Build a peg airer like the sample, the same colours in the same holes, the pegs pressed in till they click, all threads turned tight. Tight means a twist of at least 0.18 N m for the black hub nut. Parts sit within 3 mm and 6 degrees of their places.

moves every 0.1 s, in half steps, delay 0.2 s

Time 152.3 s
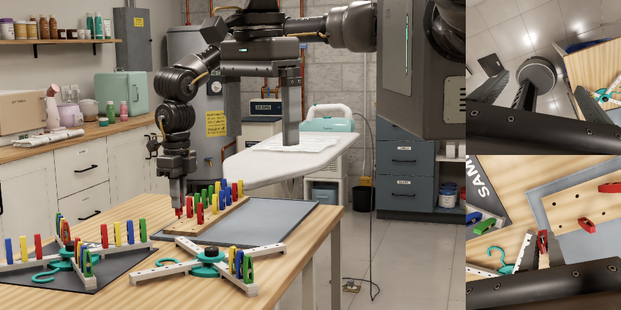C510 R469596614500600500550500587015e510495647 L511532456500600500441500581110e538447403

R545496401500528500500
R548498397498528500500
R547502399500528498500
R545502399500528498500
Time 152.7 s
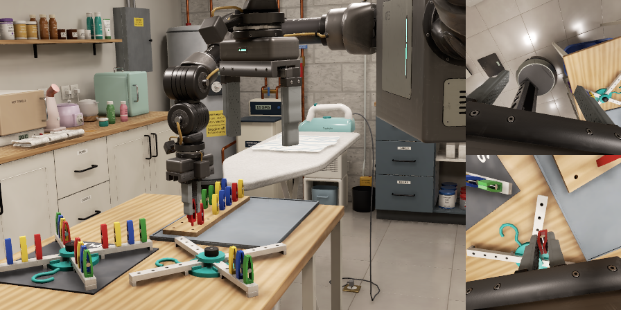C510 R479595592499600500566500575015e506496639 L511532456500600500441500581110e539447403

R543502399500530500500e473512428
R545504399500528500500e477514426
R545504399498528500500e480514422
R543508405498526500500e484520421
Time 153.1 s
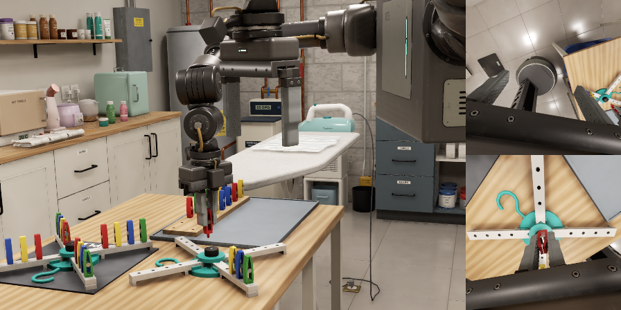C510 R488596571500600501580500559015e500499623 L511532456500600500441500581110e539447403

R535522426500520500500
R522530451500512498500
R512524477
hold
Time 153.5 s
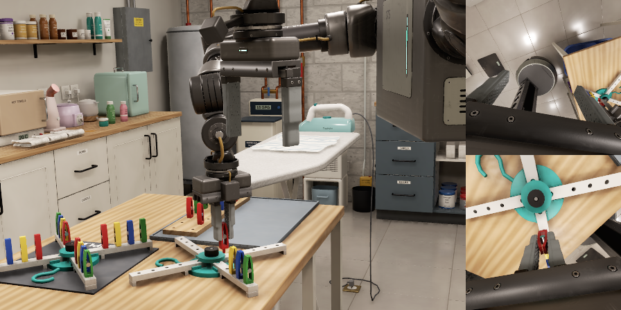C510 R496600555500600500588499547015e498505609 L511532456500600500441500581110e538447403

hold
hold
hold
hold
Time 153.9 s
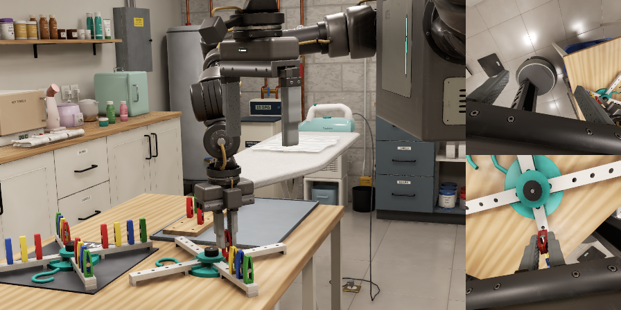C510 R496601554501600500589499547015e498506609 L511532456500600500441500581110e539447403

R498512500500502502500
R500524500
R500530500
R500528500
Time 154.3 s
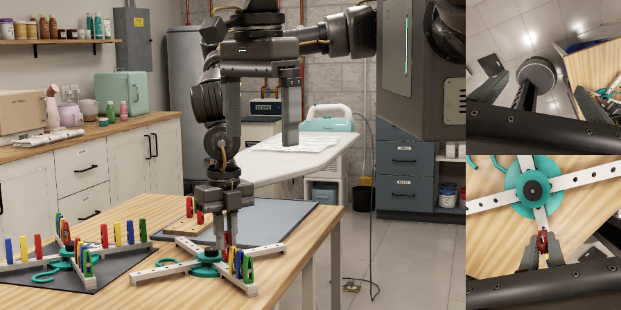C510 R496603554500600500589500546015e498508608 L511532456500600500441500581110e539447403

R500528500
R500528500
R500524500
R500518500
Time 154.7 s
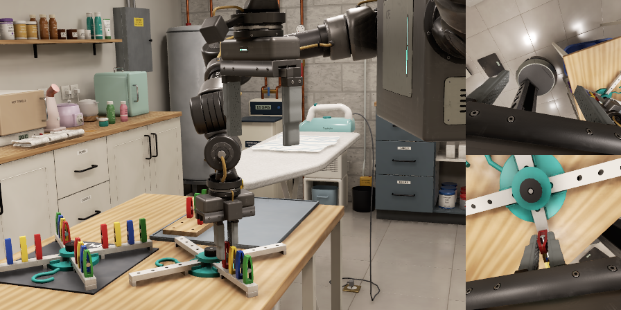C510 R496607554499600500589500546015e498511608 L511532456500600500441500581110e538447403

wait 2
R500508500
R500502500500500498513
R500500500
hold
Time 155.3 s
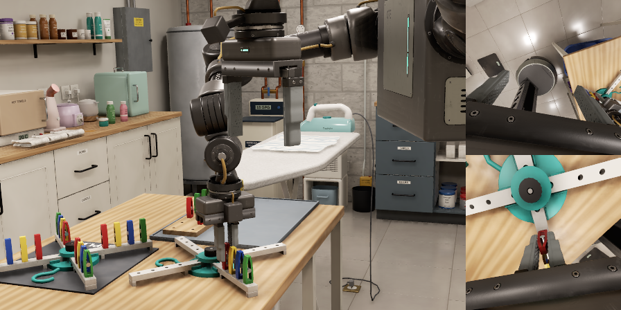C510 R496607554500600500589500546015e498511608 L511532456500600500441500581110e539447403

hold
R502494500
R502472500
R500446504
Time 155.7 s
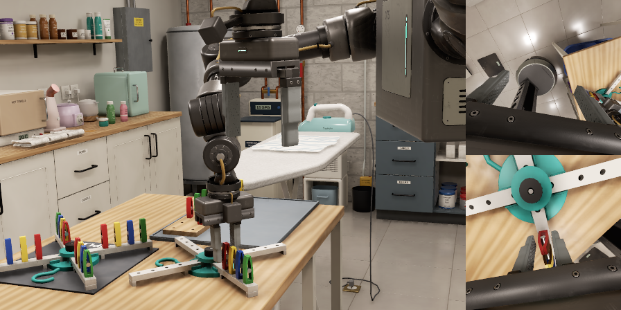C510 R496608554500600500589500546028e498511608 L511532456500600500441500581110e539447403

R495430520500496500500
R491430541500492500503e499428540
R487442567500484500500e506432561
R484458587500478500500e514450581
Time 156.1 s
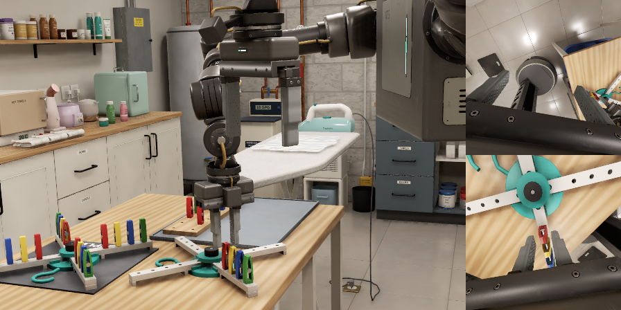C510 R495596556500600500588500547028e498500613 L511532456500600500441500581110e539447403

R481474597500476500500
R477482601500474500500
R479490601500474498500
R479492601500474500500
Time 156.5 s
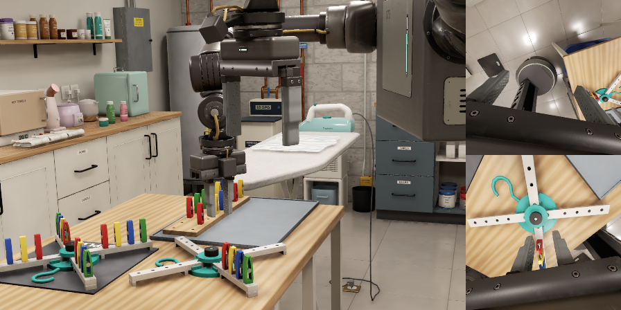C510 R492588575500600500579500561031e502492631 L511532456500600500441500581110e538447403

R479496601500474500500
R478500603502476500500e537486565
R479502601502476500500
R479504601500474500500
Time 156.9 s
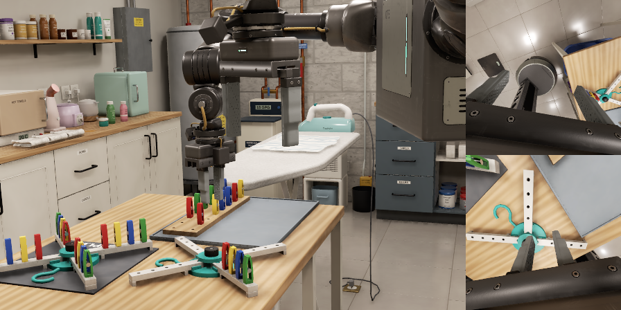C510 R487586596500600500566500575031e510489647 L511532456500600500441500581110e539447403

R479506599500474500500
R480512603500474500500
R481518597500474502500
R481526593502476502500e524504528
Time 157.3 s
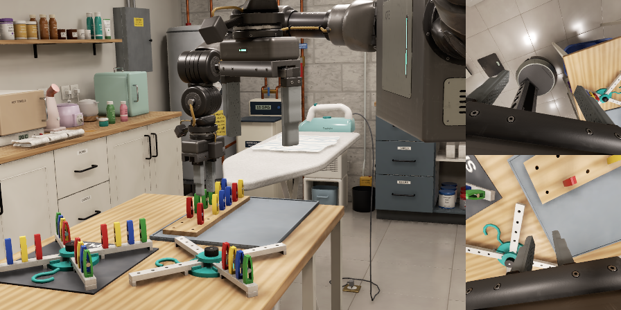C510 R482588618501600500551500586031e519489659 L511532456500600500441500581110e539447403

R485534571502482500500
R489538545500490500500
R494528522
hold
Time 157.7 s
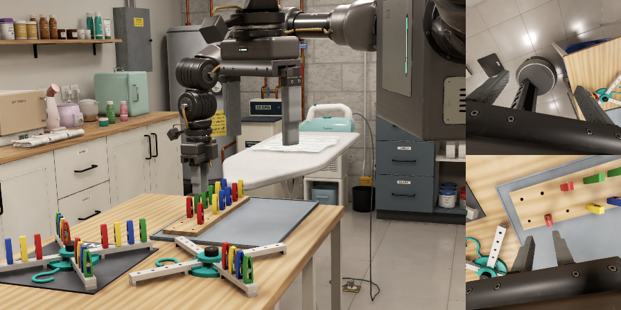C510 R479594635500600500538500593031e522492663 L511532456500600500441500581110e538447403

R500500500
hold
R500502500
R500512500
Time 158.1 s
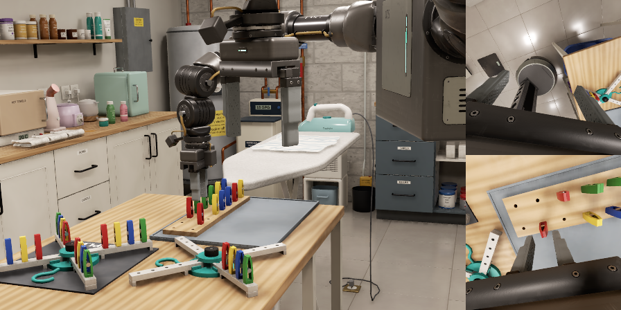C510 R478596637500600500537500593031e522493663 L511532456500600500441500581110e538447403

R500522500
R500528500
R500530500
R500530500
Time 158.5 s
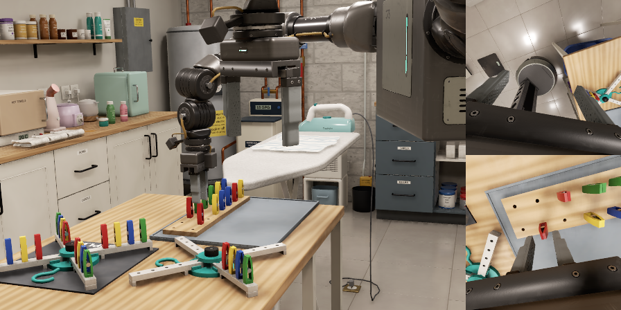C510 R478599637500600500537500593031e522494663 L511532456500600500441500581110e538447403

R500530500
R500526500
R500520500
R500510500
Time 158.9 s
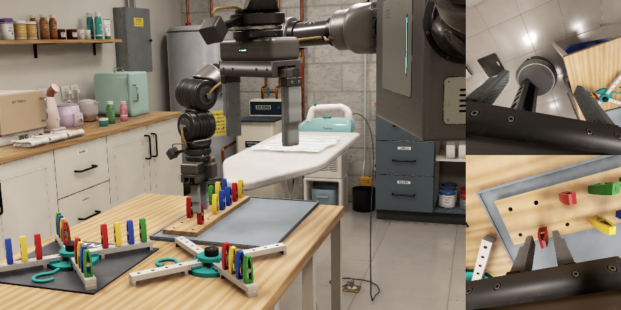C510 R478606637500600500537500593031e521499661 L511532456500600500441500581110e538447403

hold
hold
R500500500500498500469
hold
hold
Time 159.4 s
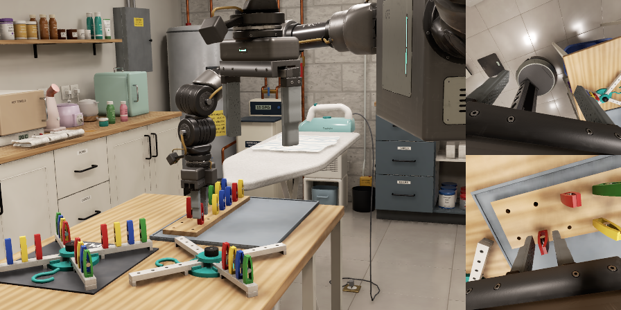C510 R478608637500600500537500593031e520500661 L511532456500600500441500581110e538447403

hold
hold
hold
R502476500
R500454494
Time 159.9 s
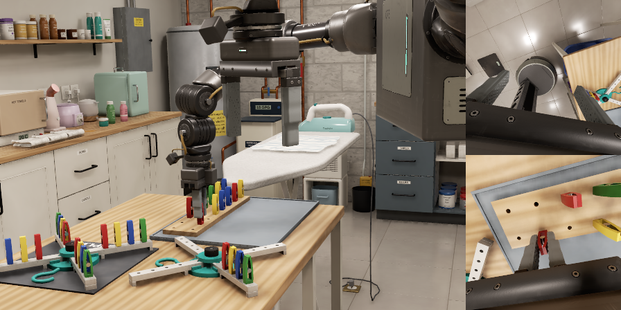C510 R478608637500600500536500593015e520500661 L511532456500600500441500581110e538447403

R497450462500490500500
R495460425500478500500
R491474399502470500500e458478447
R490486389502466500500
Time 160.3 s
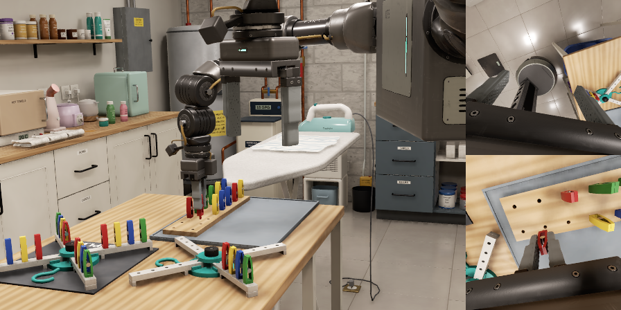C510 R478600632500600500531501595015e519495659 L511532457500600500441500581110e538447403

R488492385500462500500
R490496387498462500500
R492500387498462500500
R490500387500462500500
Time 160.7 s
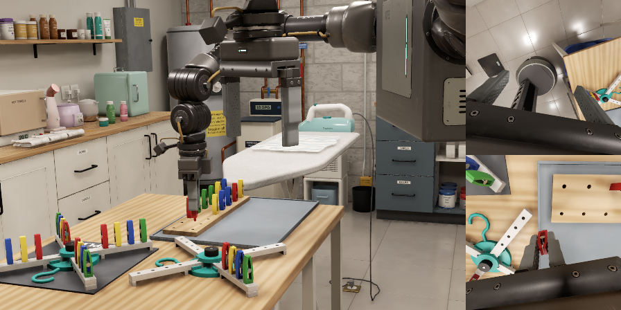C510 R475597608500600500506500600015e509493645 L511532456500600500441500581110e539447403

R490500385500462500500e461498405
R490500385500464500500e465494401
R490500387500464500500
R490502389500464500500
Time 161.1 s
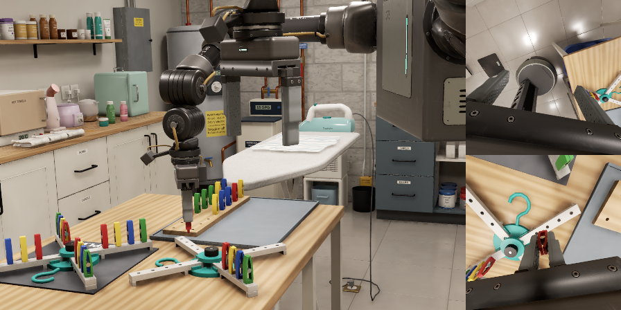C510 R474597587500600500481500598015e502493630 L511532457500600500441500581110e539447403

R494516415500472500500
R494522443498482502500
R498518472498490502500
hold
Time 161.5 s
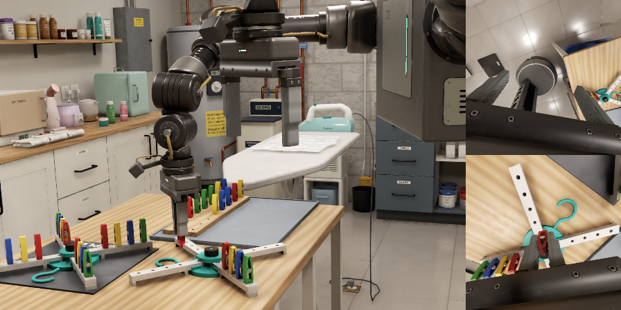C510 R472599563500600500456500590015e497496607 L511532456500600500441500581110e539447403

R500500502500500500500
hold
hold
R498506502
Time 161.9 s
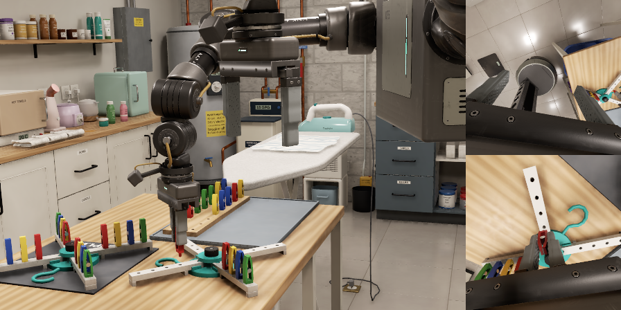C510 R472600561500600500454500589015e497496606 L511532456500600500441500581110e539447403

R498514504
R500520502
R500524500
R500526500
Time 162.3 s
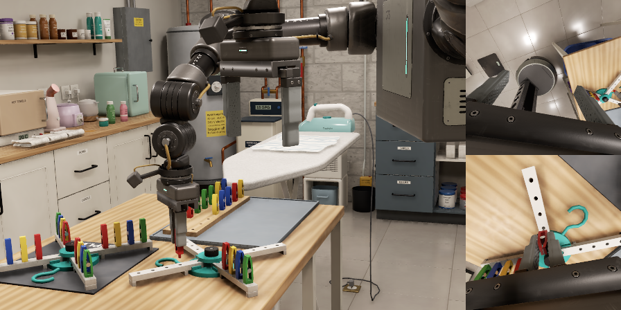C510 R471602562500600500454500589015e497498606 L511532456500600500441500581110e539447403

R500524500
R500524500
R502526500
R502522502
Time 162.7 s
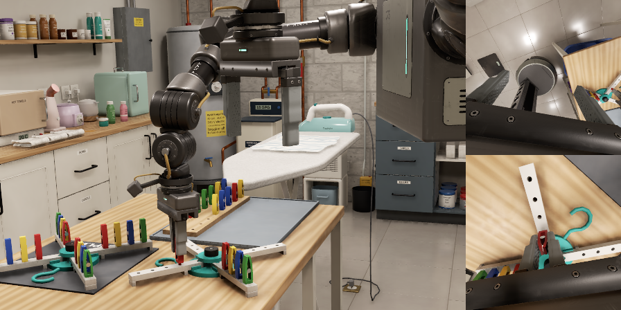C510 R471607562500600500454500589015e497502605 L511532456500600500441500581110e539447403

hold
hold
R502510500
R502502500500500498513
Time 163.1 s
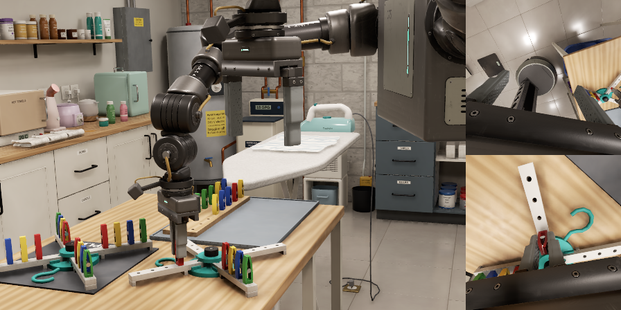C510 R471608562499600500454500589015e497502605 L511532456500600500441500581110e538447403

R502500500
hold
hold
R500494500
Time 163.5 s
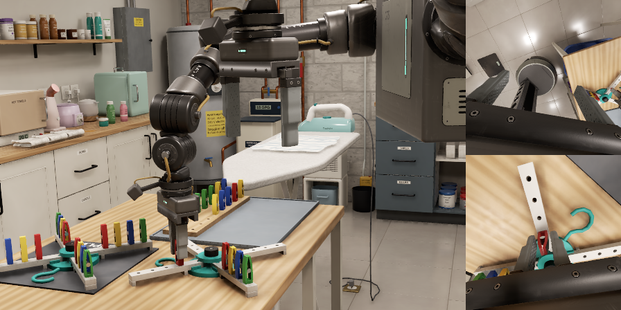C510 R471608562500600500454500589028e497502605 L511532456500600500441500581110e539447403

R500472500
R500446502
R501424512500504500500
R506414527500510500503
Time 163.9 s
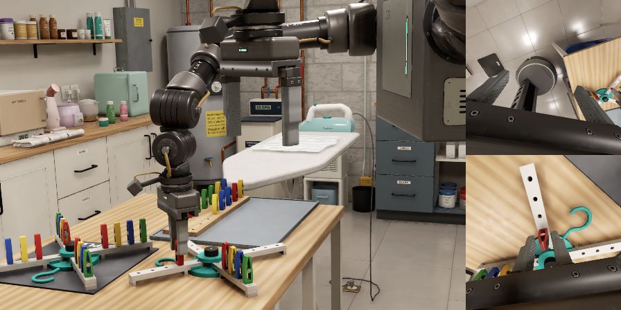C510 R471602562500600500454500589028e497498606 L511532456500600500441500581110e539447403

R510428555500516500500
R514454583500522498500e518460584
R516478603500526498500e524478590
R516494607500526500500e529486592
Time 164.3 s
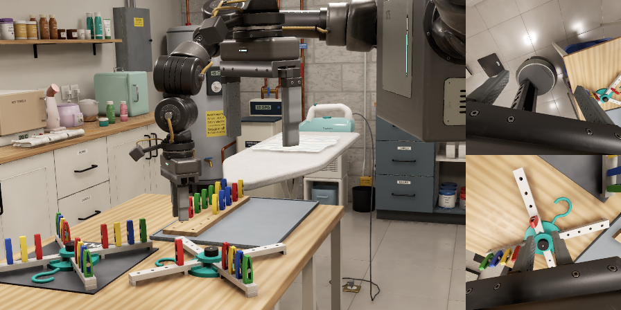C510 R473587573500600500464500593031e499487619 L511532456500600500441500581110e539447403

R518502608500526500500
R518500608500526500500
R518498606500526500500
R518500608500528498500
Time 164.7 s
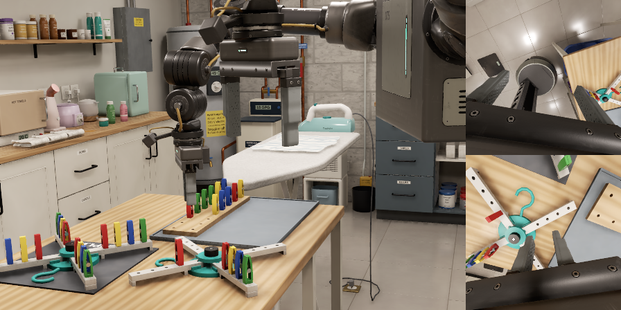C510 R477587596499600500483500599031e506485639 L511532456500600500441500581110e539447403

R516502607500526498500
R516502607500526500500
R518502606500526500500e553498566
R518504608502526500500
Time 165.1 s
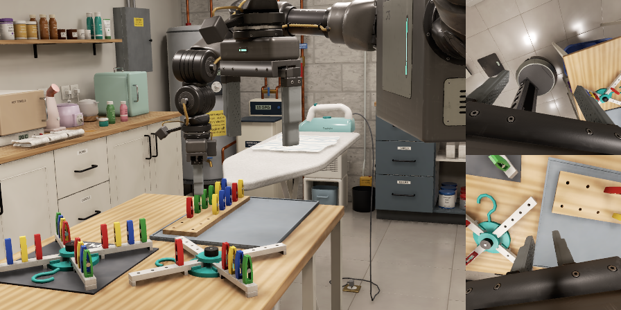C510 R480587619500600500503500600031e517486657 L511532456500600500441500581110e539447403

R516506605502526500500
R518512606500526500500
R516518605500528500500e554526550
R517526601500526500500
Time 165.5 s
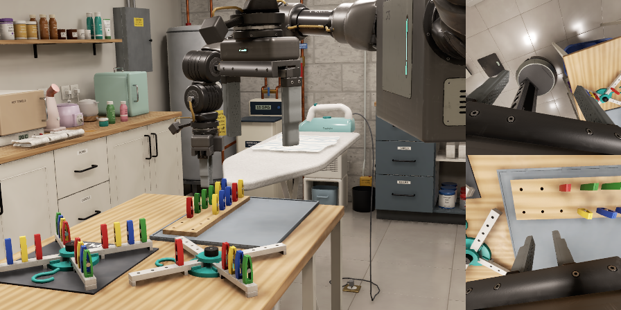C510 R484588641500600500522500598031e529487669 L511532456500600500441500581110e539447403

R512536581500518500500
R508540553502510500500
R504526526502506500500
hold
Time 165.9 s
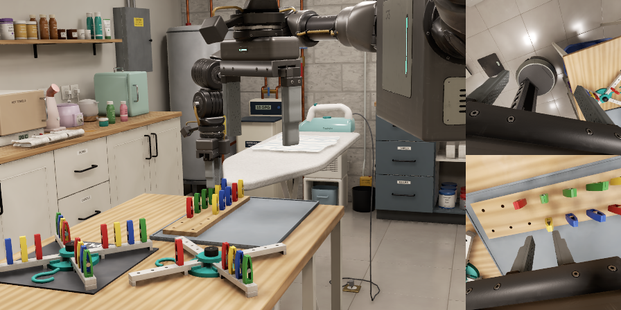C510 R487595659500600500536500593031e536493675 L511532457500600500441500581110e539447403

hold
hold
R500512500
R500524498
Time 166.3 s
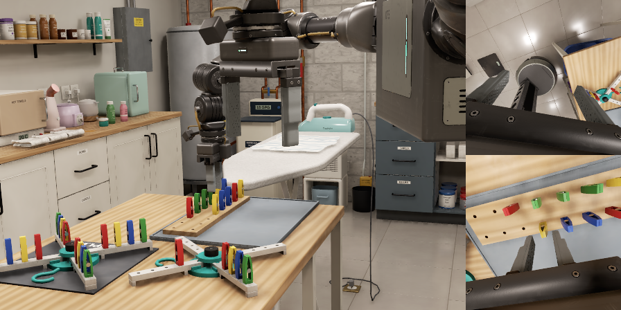C510 R487596659500600500537500593031e536494675 L511532456500600500441500581110e539447403

R500530498
R500530498
R500530500
R500530500
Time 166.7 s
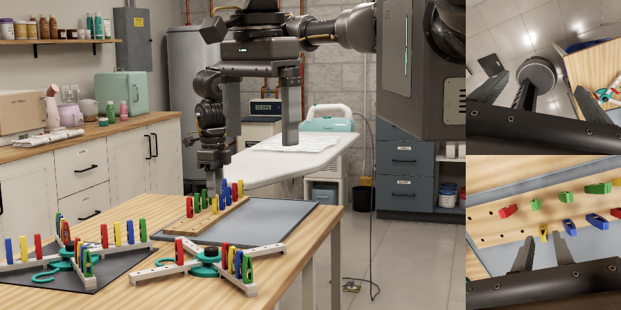C510 R487602659500600500537500593031e535497674 L511532456500600500441500581110e539447403

R500526500
R500520500
R500510500
hold
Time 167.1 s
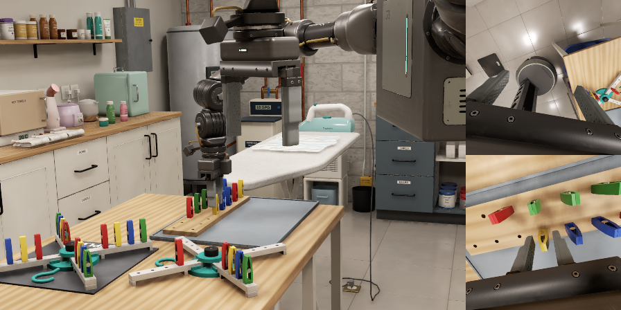C510 R487608659500600500537500593031e534500673 L511532456500600500441500581110e539447403

hold
R500500500500500500469
hold
hold
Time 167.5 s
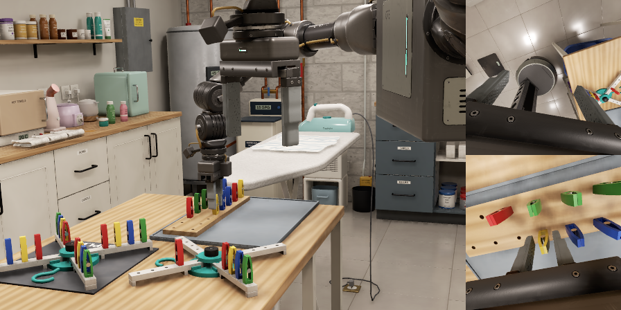C510 R487608659500600500537500593031e534501673 L511532456500600500441500581110e539447403

hold
hold
hold
R500476500
R500452496
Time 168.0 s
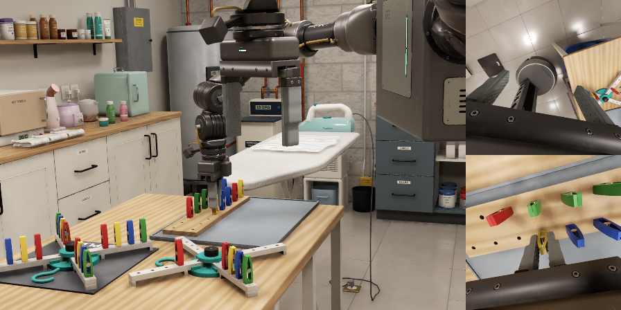C510 R487608659500600500537500593015e533501673 L511532456500600500441500581110e539447403

R495432482500496500500
R493428459500492500500
R487440435500484500500e479464482
R480454414500478498500e458468465
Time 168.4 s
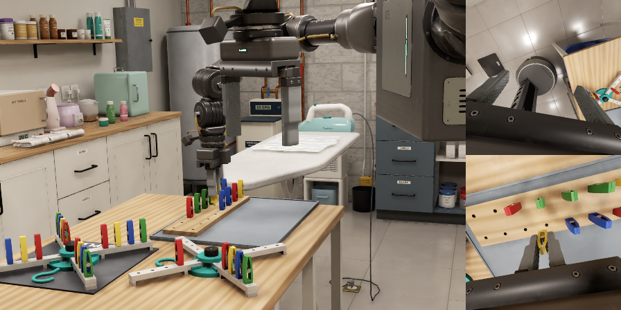C510 R486595655499600500534500594015e535494674 L511532456500600500441500581110e539447403

R479470402500476498500
R479480400500476500500
R477484400500476500500
R477488398500476500500
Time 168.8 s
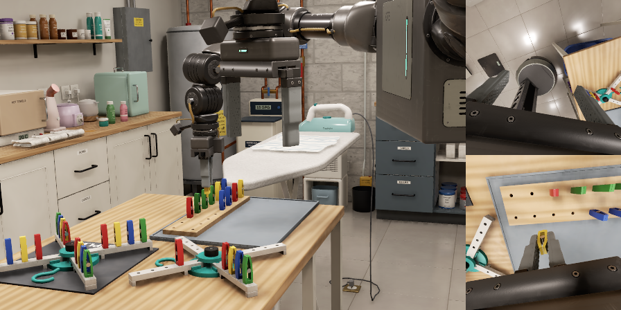C510 R482588636500600500518500598015e526489666 L511532456500600500441500581110e539448403

R479494398500476500500
R477496398498476500500
R477498398498476500500e449494426
R477500398500476500500
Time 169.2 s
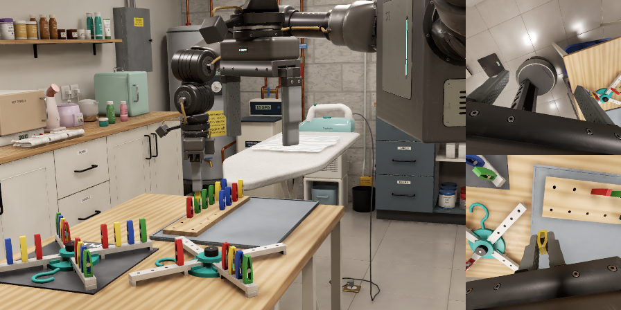C510 R477586614500600500500500600015e514489653 L511532456500600500441500581110e539448403

R477500398500476500500
R479500398500474500500
R477498398500474500500
R477500398500476500500
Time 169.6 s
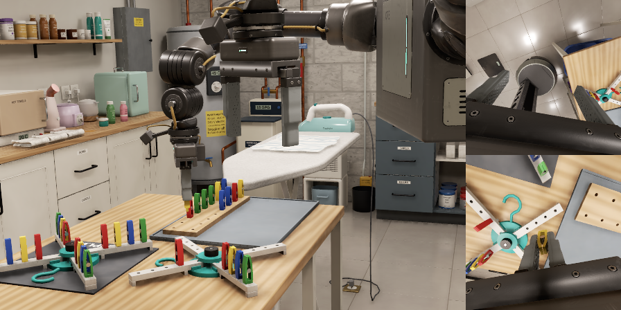C510 R472586592500600500481500598015e504488635 L511532456500600500441500581110e539447403

R477506398498476500500
R477514398498476502500
R481530408500476502500
R484546419500476502500
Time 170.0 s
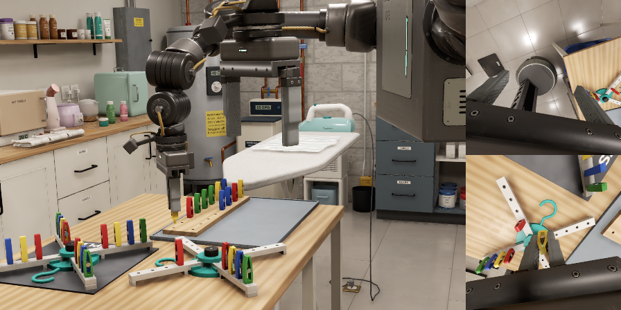C510 R468587573501600500466500594015e499489620 L511532456500600500441500581110e539447403

R490558449
R493558479500494500500
R498536496
R500514502
